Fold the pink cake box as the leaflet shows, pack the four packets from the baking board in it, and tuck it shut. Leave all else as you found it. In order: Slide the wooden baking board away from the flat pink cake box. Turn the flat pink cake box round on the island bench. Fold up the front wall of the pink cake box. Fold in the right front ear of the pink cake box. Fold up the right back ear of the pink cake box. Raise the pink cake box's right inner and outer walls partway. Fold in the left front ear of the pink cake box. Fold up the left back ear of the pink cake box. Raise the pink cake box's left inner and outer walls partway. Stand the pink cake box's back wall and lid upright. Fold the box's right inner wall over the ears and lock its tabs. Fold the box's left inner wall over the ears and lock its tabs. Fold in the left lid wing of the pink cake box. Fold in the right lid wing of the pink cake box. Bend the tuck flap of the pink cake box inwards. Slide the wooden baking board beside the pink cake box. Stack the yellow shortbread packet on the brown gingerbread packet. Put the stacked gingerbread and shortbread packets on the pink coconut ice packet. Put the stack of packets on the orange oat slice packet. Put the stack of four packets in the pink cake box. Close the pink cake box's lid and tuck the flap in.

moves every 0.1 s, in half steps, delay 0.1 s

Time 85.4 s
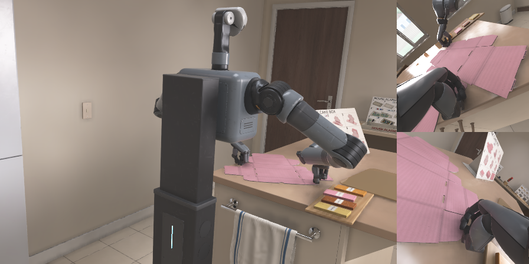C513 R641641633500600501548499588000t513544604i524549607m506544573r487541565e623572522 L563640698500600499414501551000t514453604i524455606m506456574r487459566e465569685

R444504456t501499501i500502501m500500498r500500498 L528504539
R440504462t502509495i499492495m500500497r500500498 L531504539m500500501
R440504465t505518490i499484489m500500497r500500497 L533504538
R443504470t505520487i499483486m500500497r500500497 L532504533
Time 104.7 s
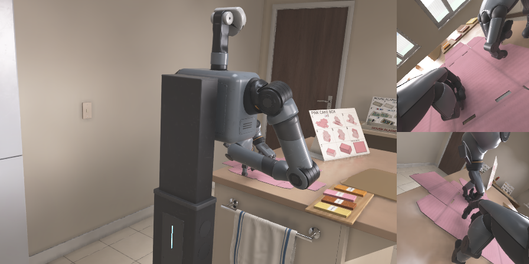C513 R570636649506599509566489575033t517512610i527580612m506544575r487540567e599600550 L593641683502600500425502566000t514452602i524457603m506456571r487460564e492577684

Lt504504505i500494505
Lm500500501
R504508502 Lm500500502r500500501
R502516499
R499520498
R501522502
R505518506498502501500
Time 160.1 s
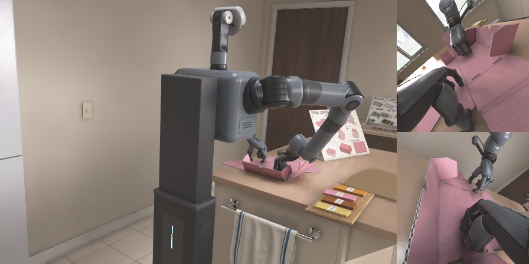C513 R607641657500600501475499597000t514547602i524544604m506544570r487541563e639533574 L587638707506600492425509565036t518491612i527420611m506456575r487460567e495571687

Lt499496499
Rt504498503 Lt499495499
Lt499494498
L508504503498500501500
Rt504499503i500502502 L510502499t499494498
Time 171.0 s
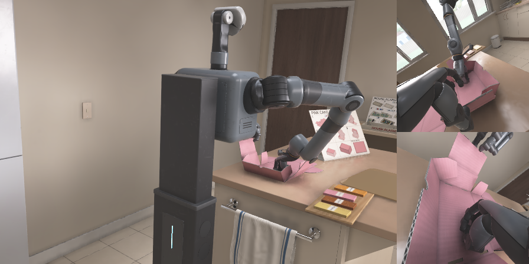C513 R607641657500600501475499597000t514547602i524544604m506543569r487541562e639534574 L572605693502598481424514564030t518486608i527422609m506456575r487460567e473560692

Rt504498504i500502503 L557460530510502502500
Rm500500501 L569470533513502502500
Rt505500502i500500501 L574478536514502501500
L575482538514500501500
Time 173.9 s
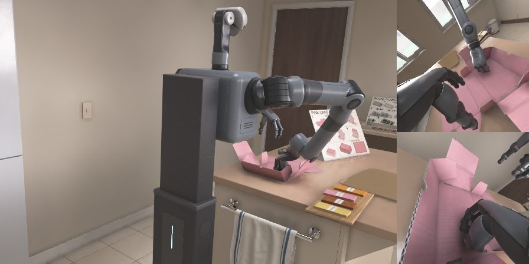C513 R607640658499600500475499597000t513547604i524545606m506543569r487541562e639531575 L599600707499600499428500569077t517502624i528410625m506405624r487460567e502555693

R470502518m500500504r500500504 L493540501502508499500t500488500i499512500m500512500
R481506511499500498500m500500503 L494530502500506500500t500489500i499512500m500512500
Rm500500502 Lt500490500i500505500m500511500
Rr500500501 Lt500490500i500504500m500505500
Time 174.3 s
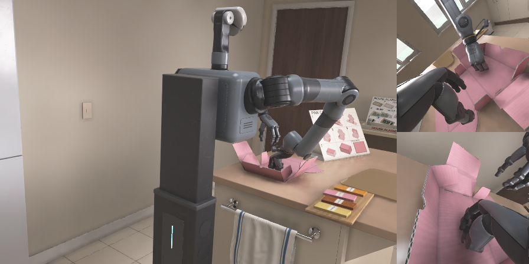C513 R601639662500600500476500597000t513546605i524547607m506543573r487541566e636529583 L597608708499600499432500573046t517487624i526426625m506422624r487460567e504557692

L502500499t500497500m500504500
Rt503495502i500504502 L500500497t500497500
Ri500505502 Lt500498500i500502500
Lt499500500i500501500
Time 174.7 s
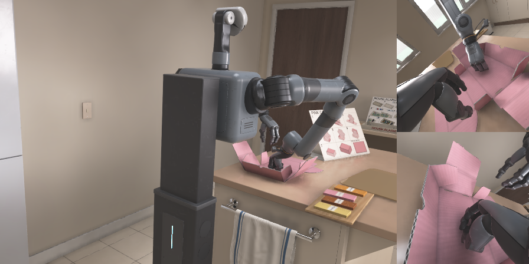C513 R601639661500600500476500597000t513545605i524547607m506543574r487541566e636529583 L598608707499600499432500573036t517481624i526428625m506427624r487460567e504557692

R497500500t503495502m500501501 L496500498t500497500i500502500m500501500
R495498497t502495502 L495498497t500499500i500499500
L496498495
Rt501500499i500500499m500500498r500500498
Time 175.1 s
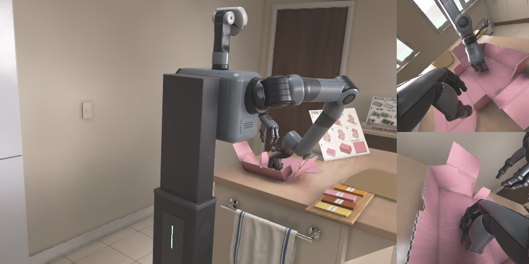C513 R601639661500600500476500597000t514541607i524551609m506544575r487541566e636528583 L597608707499600499432500573033t517479624i526429625m506428624r487460567e503557692

Rt502504498i500497498m500500497r500500497 Lm500499500
Rt503512493i499489492m500500497r500500497
Rt504515491i499487490m500500497r500500497
R500506500t502509495i499491494m500500497r500500497
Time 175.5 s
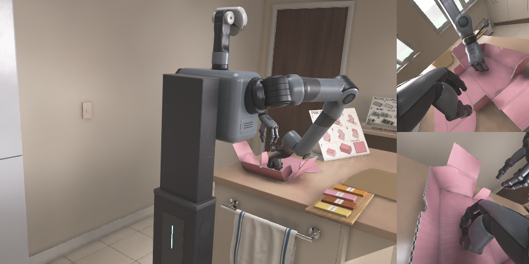C513 R601639661500600500476500597000t515543605i524549607m506544572r487541563e636528583 L597608707499600499432500573034t517479624i526428625m506428624r487460567e503557692

R499512498t502502499i500498499m500500497r500500497
R499514498t501497502i500503502m500500497r500500497
R500514500t501496502m500500497 L500500500
R502518499t503505498i500496498m500500497r500501499
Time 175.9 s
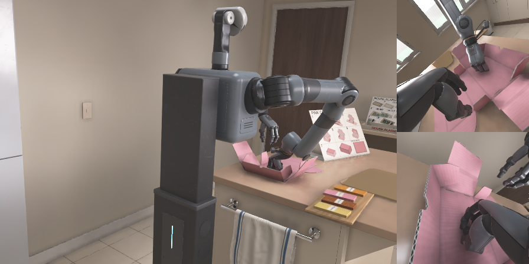C513 R601641661500600500476500597000t514543605i524549606m506544568r487541560e636530583 L597608706499600499432500573034t517479624i526428625m506428624r487460567e503557692

R502524499t505514493i499489493
R500528497t506519489i499484488r500501499
R500530497i499485489m500500498r500501498 L501502504
R502532493t507515492i499486491 L503502503
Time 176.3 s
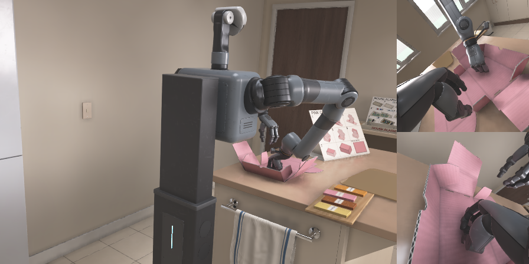C513 R600641662500600501476499597000t513547602i524546604m506544566r487542559e636532582 L597608706499600499432500573034t517479624i526428625m506428624r487460567e503557692

R504530489t503490507i501510509m500500501r500500501
R505530488m500499505r500499505
R504534489m500499507r500498506
Ri500508507m500500507r500499506 L504504505500502500500
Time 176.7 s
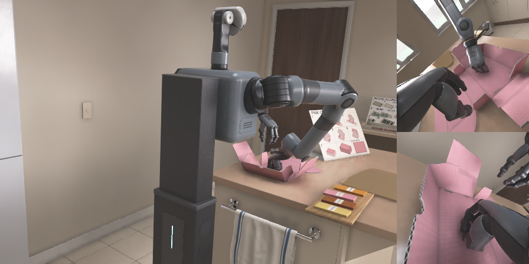C513 R600641662500600502476498597000t514550601i524542602m506544568r487541560e636533582 L596608706499600499432500573034t517479624i526428625m506428624r487460567e502557692

Rr500499504
Rm500501504r500500503
hold
L504504505t500497500i500502500m500502500
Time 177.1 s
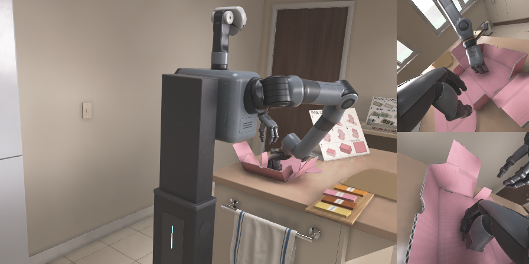C513 R600641662500600502476498597000t514550601i524542602m506543572r487540566e636533582 L596608706500600500433500574034t517479624i526428625m506428624r487460567e503557692

R503536492 L504518505t500495500i500505500m500505500
L504536505500498500500
L505544503i500501500m500501500
L505546503t500493498i500503499m500502499r500500498
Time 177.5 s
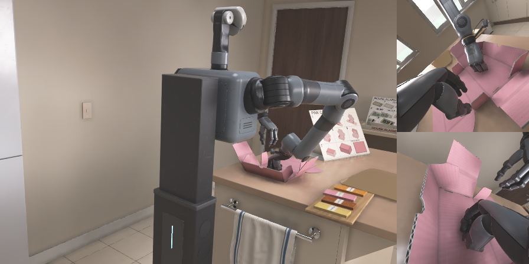C513 R600641662500600502476498597000t514550601i524542602m506543572r487541566e636533582 L596612706500600500432500573025t517474624i525432625m506432624r487460567e503559691

L506546500t500499500i500501500m500501500r500500499
L504544502t500495499i500503500m500503500r500500499
L504544502t501493498i500504499m500504499r500500497
L504544502t500503500i500499500m500500501r500500501
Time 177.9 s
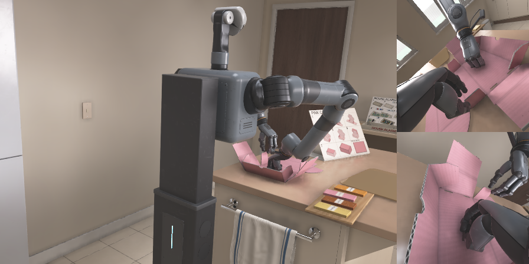C513 R600641662500600502476498597000t514550601i524542602m506543572r487541566e636533582 L597622705500600500432500573017t517468622i525435624m506435624r487460565e504563689

L504530505
L505512503m500498501
hold
Lt500499500i500501500m500503499
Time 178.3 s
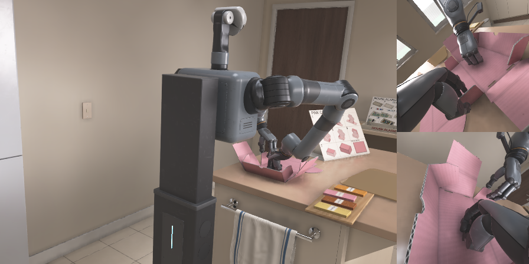C513 R600641662500600502476498597000t514550601i524542602m506543572r487541566e636533582 L597626705500600500432500573023t517473623i525433624m506433625r487460566e505564688

Lt500496500i500504500m500506499
Lm500505500
Lt500497500i500504500m500504500
Lt500497500i500504500m500504500
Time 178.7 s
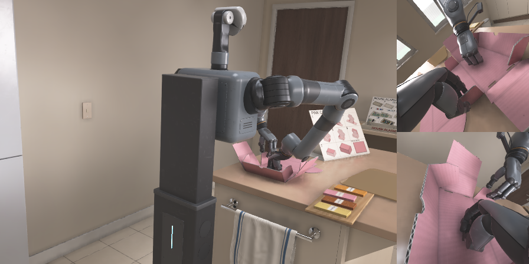C513 R600641662500600502476498597000t514550601i524542602m506543572r487541566e636533582 L597626705500600500432500573015t517470623i525437624m506439624r487460567e505564688

Li500504500m500505500
Lt500497500i500505500m500504500
Lt500497500i500505500m500505500
Lt500497500i500505500m500505500
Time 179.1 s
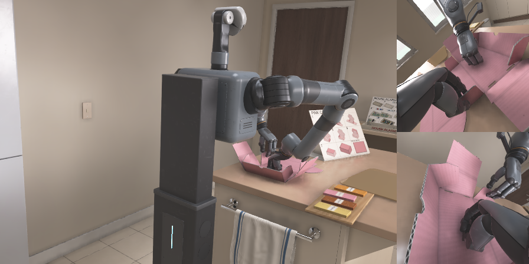C513 R600641662500600502476498597000t514550601i524542602m506543572r487541566e636533582 L597626705500600500432500573007t517467623i524442625m506444624r487460567e505564688

Lt500497500i500505500m500505500
Lt500497501i500505500m500503500
Lt500497501
Lt500496499i500502499m500502499
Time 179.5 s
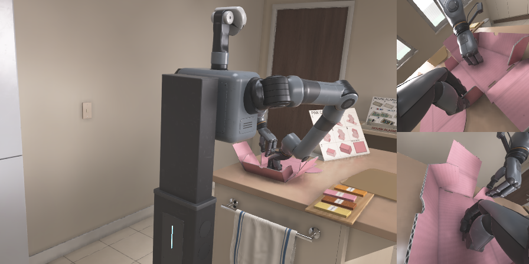C513 R600641662500600502476498597000t514550601i524542602m506543572r487541566e636533582 L597626705500600500432500573001t517465624i524446625m506448625r487460567e505564688

Lt501490496i500504498m500505497r500500497
Lt502485494i499507497m500507496
Lr500500497
Lt501486495i499509497m500508497r500500497
Lr500500497
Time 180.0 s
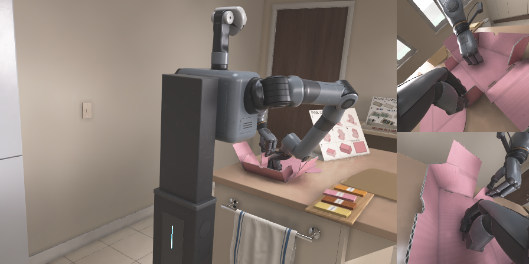C513 R600641662500600502476498597000t514550601i524542602m506543572r487541566e636533582 L597626705500600500432500573000t517463623i524447625m506449624r487460564e505564688

Lr500500497
Lr500500497
hold
Lt502485495r500499498
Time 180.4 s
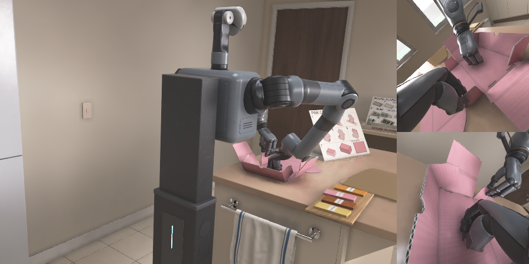C513 R600641662500600502476498597000t514550601i524542602m506543572r487541566e636533582 L597626705500600500432500573000t517463623i524448625m506450625r487460559e505564688

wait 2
Li499507497r500499498
hold
L505506509
L508506512
hold
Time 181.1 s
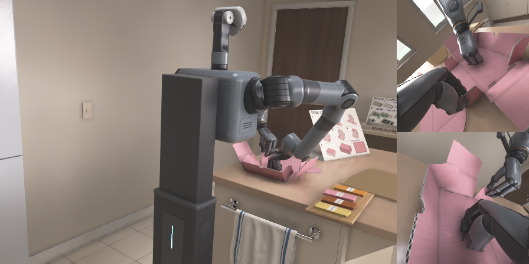C513 R600641662500600502476498597000t514550601i524542602m506543572r487541566e636533582 L597626705500600500432500573000t517463623i524448625m506450625r487458556e505564688

hold
R503538492 L502502506508500493500
L497498500514500485500
L492496494517500480500e430508511
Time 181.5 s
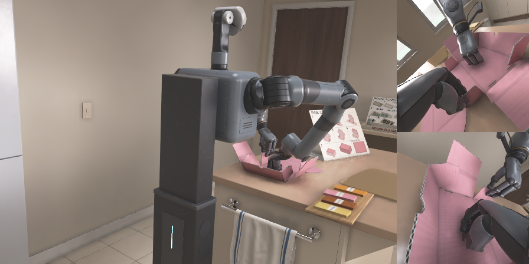C513 R600641662500600502476498597000t514550601i524542602m506543572r487541566e636533582 L597626705502600502432500574000t518463623i524448625m506450625r487458556e504565688

L488494489519500479500
L486494483520500477500
R503538492 L483494480522500476500
L480496477520500477500
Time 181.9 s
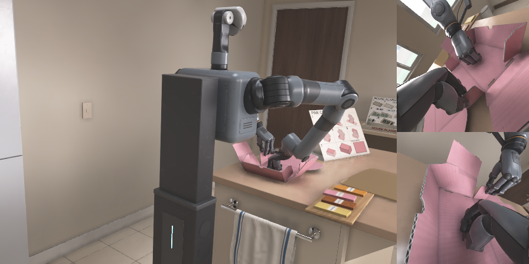C513 R600641662500600502476498597000t514550601i524542602m506543572r487541566e637533582 L594623702520596519432500573000t517463623i524448625m506450625r487458556e484567690

L478500474515500481500
R503536492 L476506473508500488500
L476512473503498495500
L482518473500490500500
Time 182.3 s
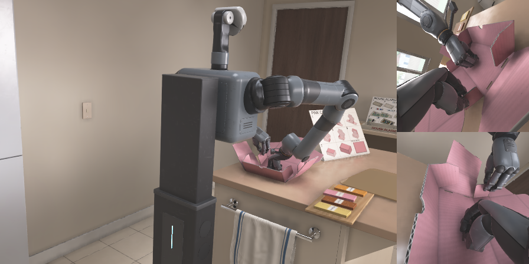C513 R600641662500600502476498597000t514550601i524542602m506543572r487541566e637533582 L590621698532590530432500573000t516463623i524448624m506450625r487458556e473569688

L489522472498480504500
L495526473498472504500
R503536492 L499528472497466503500
L502532475497464503500
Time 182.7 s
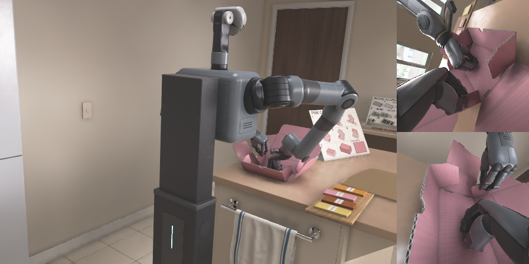C513 R600641662500600502476498597000t514550601i524542602m506543572r487541566e636533582 L588622692528589536421500561000t514463623i524449624m506449625r487458556e469574683

L503534479497462503500
L504534483497462503500t506485495i500505498m500508496r500499500
L507534486497464503500
L506536489498464504500
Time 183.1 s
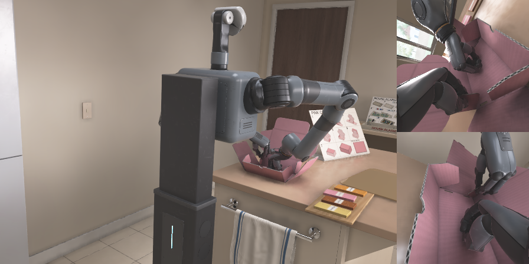C513 R600641662500600502476498597000t514550601i524542602m506543572r487541566e636533582 L588625687518589541407501538000t515463623i524448624m506449625r486457556e471585675

L506534492498466504500
L505528496497478503500
hold
hold
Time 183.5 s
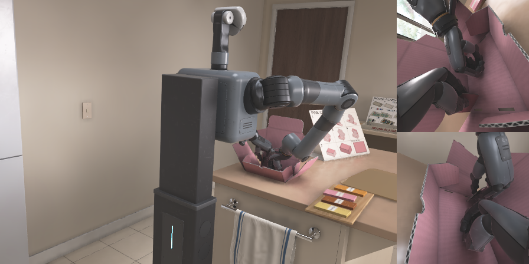C513 R600641662500600502476498597000t514550601i524542602m506543572r487541566e636533582 L589628684510590543402501520000t516463623i524448625m506449624r486457556e473591669

hold
Lt506476490i499512495m500512493r500500501
Lt508465481i499518491m500518489
Lt508464480i498519491
Lm500519489
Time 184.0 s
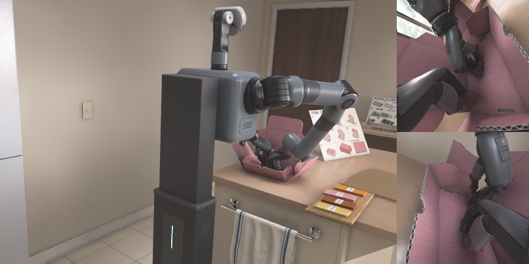C513 R600641662500600502476498597000t514550601i524542602m506543572r487541566e636533582 L589628684510590543402501520000t517462623i524448624m506450624r486457557e473591669

Lr500500499
Li498520490m500519488
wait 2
R503492500
R500478494497502500500
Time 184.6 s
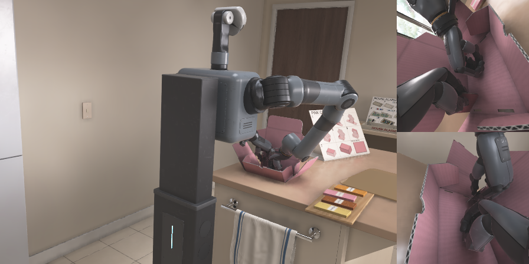C513 R600641662500600501476499597000t514549602i524543603m506543572r487541566e636531582 L589628684510590543402501520000t517461623i524448625m506450624r486457556e473591669

R499462498m500500502
R499446496t504494504
R499434498502502499500
R499436498503504500500
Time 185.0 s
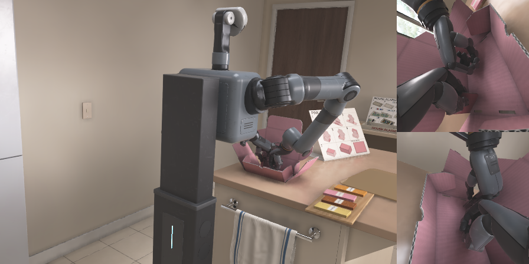C513 R600633661500600501477499597000t514548604i524544605m506543574r487541566e636524581 L590628684510590543402501520000t517461623i524447625m506450624r486457556e473591669

R499436496501504502500
R502434493500506500500
R504432489500508500500
R505432485501510502500t503493503i501507504
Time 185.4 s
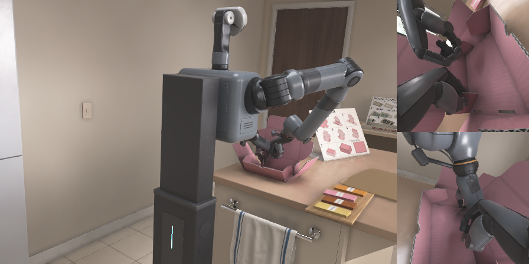C513 R600618660500600503481497598000t514548604i524544605m506543574r487541566e635510577 L590628684510590543402501520000t517461623i524447625m506450624r486457556e473591669

R514432477501512502500t502493503e486434459
R525436468501514502500t502492503i501508504e482438452
R537444463503516500500e488450434
R544450459502518499500t501492503i501509504e498478412
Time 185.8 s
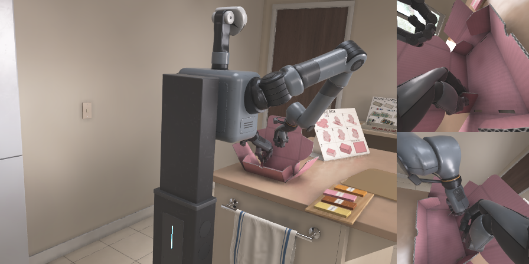C513 R603603654499600505490495599000t514548604i524544606m506543574r487541566e633496568 L590628684510590543402501520000t517461623i524448625m506450624r486457556e473591669

R550454457500518500500t501491503e503502394
R550464454500516500500i501509504e502514395
R530482471500510500500t500491503i501509504e500512436
R510496494t500490503i501510504e500504479 Lm500518489
